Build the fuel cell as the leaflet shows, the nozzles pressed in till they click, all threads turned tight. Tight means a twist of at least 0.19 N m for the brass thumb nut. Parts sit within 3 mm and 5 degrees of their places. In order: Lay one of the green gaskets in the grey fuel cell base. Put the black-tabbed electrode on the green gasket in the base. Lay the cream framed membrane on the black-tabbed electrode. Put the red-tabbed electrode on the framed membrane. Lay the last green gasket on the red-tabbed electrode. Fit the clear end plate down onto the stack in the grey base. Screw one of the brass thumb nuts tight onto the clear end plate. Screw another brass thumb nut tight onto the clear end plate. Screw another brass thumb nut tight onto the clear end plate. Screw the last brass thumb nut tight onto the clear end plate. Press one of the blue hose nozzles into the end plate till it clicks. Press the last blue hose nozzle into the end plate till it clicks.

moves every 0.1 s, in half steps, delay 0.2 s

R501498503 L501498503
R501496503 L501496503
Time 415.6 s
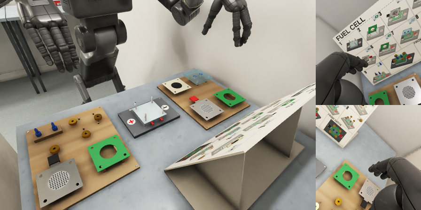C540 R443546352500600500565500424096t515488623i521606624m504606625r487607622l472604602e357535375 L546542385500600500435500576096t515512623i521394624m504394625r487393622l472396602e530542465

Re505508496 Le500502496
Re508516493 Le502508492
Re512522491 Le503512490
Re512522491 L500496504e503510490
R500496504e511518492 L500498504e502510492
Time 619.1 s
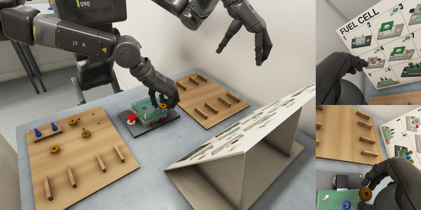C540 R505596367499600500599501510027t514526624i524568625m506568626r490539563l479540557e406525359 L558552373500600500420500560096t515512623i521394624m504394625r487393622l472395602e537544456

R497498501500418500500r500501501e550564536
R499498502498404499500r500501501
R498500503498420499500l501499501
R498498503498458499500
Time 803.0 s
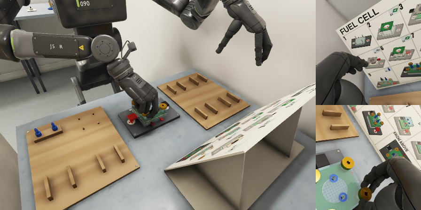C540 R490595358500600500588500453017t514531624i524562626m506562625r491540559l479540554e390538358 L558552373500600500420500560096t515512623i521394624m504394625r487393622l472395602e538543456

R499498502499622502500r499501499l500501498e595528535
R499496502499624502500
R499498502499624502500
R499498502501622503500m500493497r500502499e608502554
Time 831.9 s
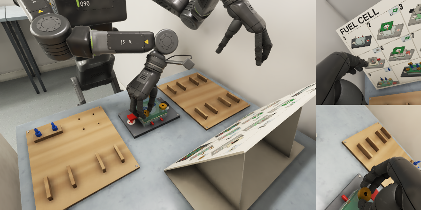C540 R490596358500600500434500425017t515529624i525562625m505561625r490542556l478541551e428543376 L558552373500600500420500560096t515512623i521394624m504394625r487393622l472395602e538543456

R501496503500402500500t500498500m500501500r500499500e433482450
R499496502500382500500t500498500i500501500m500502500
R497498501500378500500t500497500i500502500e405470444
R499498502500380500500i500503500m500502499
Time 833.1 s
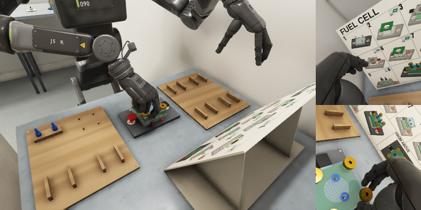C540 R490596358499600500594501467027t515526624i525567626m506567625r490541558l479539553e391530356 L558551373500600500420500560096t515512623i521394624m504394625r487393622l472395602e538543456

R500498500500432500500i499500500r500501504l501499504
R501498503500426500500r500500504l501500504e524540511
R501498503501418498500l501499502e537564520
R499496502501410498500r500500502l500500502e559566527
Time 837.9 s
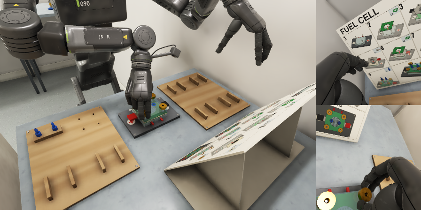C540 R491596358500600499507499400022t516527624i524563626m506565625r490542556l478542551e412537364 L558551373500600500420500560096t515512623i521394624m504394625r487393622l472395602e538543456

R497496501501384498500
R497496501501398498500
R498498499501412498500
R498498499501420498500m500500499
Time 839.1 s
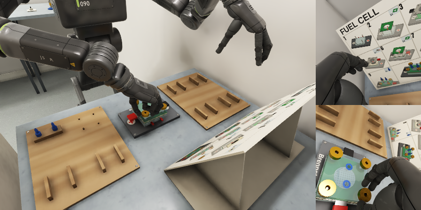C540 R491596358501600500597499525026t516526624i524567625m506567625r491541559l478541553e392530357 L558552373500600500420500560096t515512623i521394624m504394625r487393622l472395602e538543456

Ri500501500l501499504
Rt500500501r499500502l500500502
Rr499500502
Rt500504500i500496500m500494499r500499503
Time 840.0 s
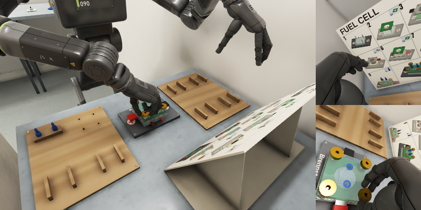C540 R490596358500600500597500524021t515528625i524564625m506564626r490540566l478539559e392529356 L558552373500600500420500560096t515512623i521394624m504394625r487393622l472395602e538543456

R498498503500562500500t500505499i499500500m500498499e492486497
R499498502500566500500t501511498i499498499m500495499r500500498l501500499
R497498501500574500500t501516496i499495498m500492498r500500497l501500497
R500498500500580500500t502517495i499492497m499490496r500500497
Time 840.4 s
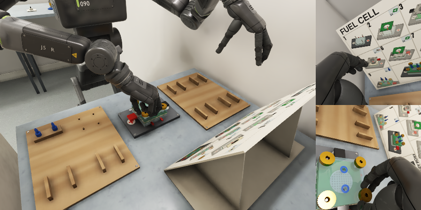C540 R490596358500600500599500489020t515528624i524562625m506564625r490540566l478539559e391526356 L558552373500600500420500560096t515512623i521394624m504394625r487393622l472395602e538543456

R500498500501590498500t501511497i499495498m499492497r500500497l501500497
R498498499500602500500t501510497r500500497e553526514
R498498499500614500500r500500497l500500498
R498498499500620500500t500511497r500500497l500500498
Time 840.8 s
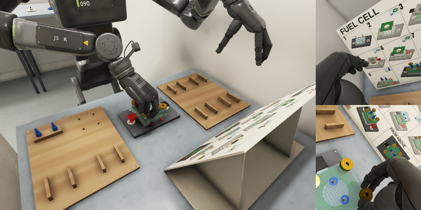C540 R491596358500600501583500444017t515530624i524561625m506564625r490540562l479539556e394529357 L558552373500600500420500560096t515512623i521394624m504394625r487393622l472395602e538543456

R497498501500620500500e597526539
R496498499499620502500t500512497i499495499r500501497l500501498
R494498501501620503500t500513496i499494499m500492497
R493498503501618503500t501514496m500491497l500501498e592514557
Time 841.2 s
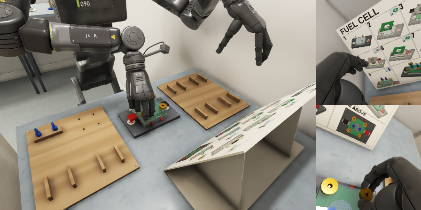C540 R491596358501600501519501402018t515530624i523562624m506564625r490540559l479540554e409535362 L559552373500600500420500560096t515512623i521394624m504394625r487393622l472395602e538543456

R495498504501606503500t501515495i499494498m500491496r500501499l500501499e581492552
R495498504499564502500t501515495i499493497m500490496l500501499
R495498504500524500500r499502499
hold
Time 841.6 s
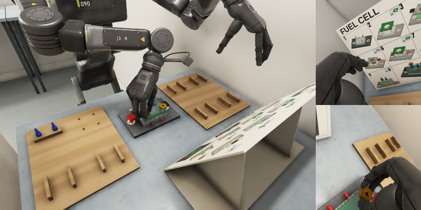C540 R491596357500600500442500418017t515530624i524562625m506564625r490541557l478541551e427537373 L559552373500600500420500560096t515512623i521394624m504394625r487393622l472395602e538543456

Ri498493498
Rt500513496i498494498m499491496
R495498504500492500500t500506498i499497499m500496498e496492495
R495498504500480500500t500499500i501500500m500501500
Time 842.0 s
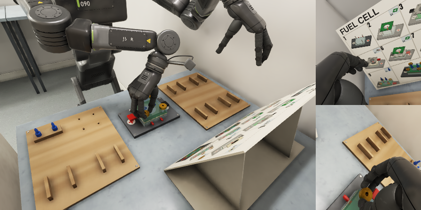C540 R491596357500600500434500425017t516530624i524561625m507564625r490543556l478542551e430537374 L558552373500600500420500560096t515512623i521394624m504394625r487393622l472395602e538543456

R495496504500448500500t500499500i500501500
R496496502503410499500t500499500i500501500m500501500
R497498501501386498500t500498500i499501500m500502500e420470444
R497498501500378500500i500501499
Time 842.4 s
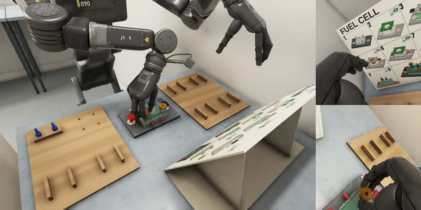C540 R491596358500600499446499416021t516529624i525564625m507566625r490543556l478542551e427536372 L559552373500600500420500560096t515512623i521394624m504394625r487393622l472395602e538543456

R497498501500380500500t500498500
R497498501500380500500e404472460
R497496501499378497500i500501500m500501500r500499502l500499502
R496496502501380498500t499499500i499502501r500499504l500499503e422470476
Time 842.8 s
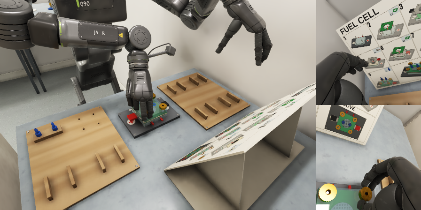C540 R491596358499600500523500403024t516527624i524565624m507568625r490543556l478542551e410530361 L558552373500600500420500560096t515512623i521394624m504394625r487393622l472395602e538543456

R497496501501392498500r501497505l501498506e448458484
R498496499499414497500r500499506
R498496499499428497500l500500503
R498498499501440498500r500501503l500500502
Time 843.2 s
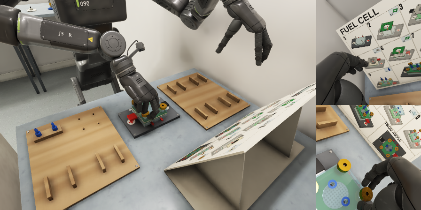C540 R490596358499600500586501449027t515526624i524567625m507568625r490541560l478540554e395523356 L558551373500600500420500560096t515512623i521394624m504394625r487393622l472395602e538543456

R501496498501462498500i500501500r500500502l500500502e503486499
Rr500500502
hold
hold
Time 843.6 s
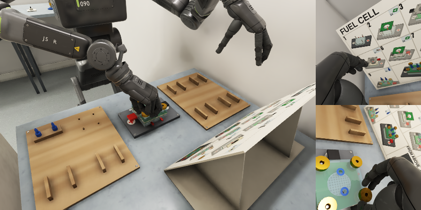C540 R490596358500600500599500488027t515526624i524568625m507568625r490541565l478540558e393519356 L558552373500600500420500560096t515512623i521394624m504394625r487393622l472395602e538543456

Rt500499501m500499500
R497498501500502500500t500503501i500496500m500494500
R497498501500504500500t500504500
R498498503500510500500t500506500i500496500m500494500
R498498503500520500500t500501499i500496500m500499499
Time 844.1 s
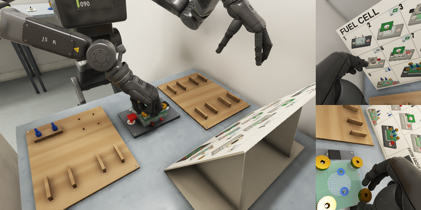C540 R491596358500600500599500489026t515526625i524567625m507567626r490541566l478540559e394519356 L558551373500600500420500560096t515512623i521394624m504394625r487393622l472395602e538543456

R498498503500544500500i500496500
R498500503500568500500i500495500
R499498502500584500500t501505499i500499499m499496499
R498498499500600500500t501511498i499497499m499493498r500500498l501500498
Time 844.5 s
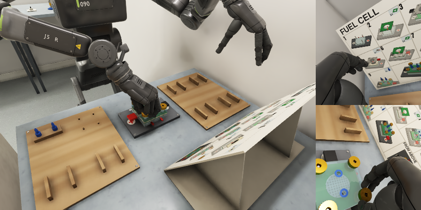C540 R490596358500600501597500474021t514528624i524563625m507565625r490541566l478540559e393519356 L558552373500600500420500560096t515512623i521394624m504394625r487393622l472395602e538543456

R498498499500614500500t502516496i499494498m499490497r500500497
R499498502500620500500t502514497m500491497r500500497l501500497e585530528
R500498500499622502500t504515496i498493498r500500497
R497498501499622502500t505516495m500490496r500500497l501500498e600526545
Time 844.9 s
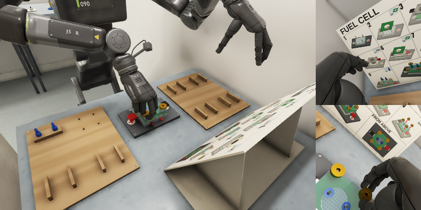C540 R491596358500600501560500420017t513530624i524562625m506564626r490540564l479540558e401526358 L558552373500600500420500560096t515512623i521394624m504394625r487393622l472395602e538543456

R496498499501624503500t507516495i498494498m499490496r500500497l500500498
R494498501501622503500t509516496r500500497l500500498
R493498503501612503500t511516496l500500498e576526559
R489500505501570503500t507515496i499496498m499487495r500501497l500501498
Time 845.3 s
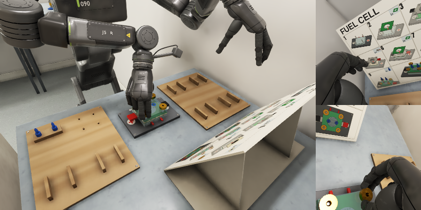C540 R491596358501600500481500402017t509531623i524560625m507565626r490540561l479540555e419532366 L559552373500600500420500560096t515512623i521394624m504394625r487393622l472395602e538543456

R492500504500528500500
R492500504500506500500
Rt508515495i498493498r500501499l500501499
Rt508514496i498494498m499488495
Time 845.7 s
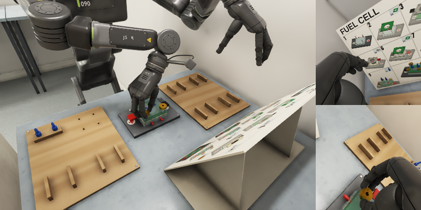C540 R491596358500600500434500425017t512531624i525561625m507565626r490541557l478541552e430535374 L559552373500600500420500560096t515512623i521394624m504394625r487393622l472395602e538543456

R493498503502494501500t504507498i499497499m499494498
R493498503502484501500t499500500i500500499m500501500r500499500l500499501
R493498503500456500500t499499500i500501500
R494498501501422498500t499498500i500501500m500502500e450480459
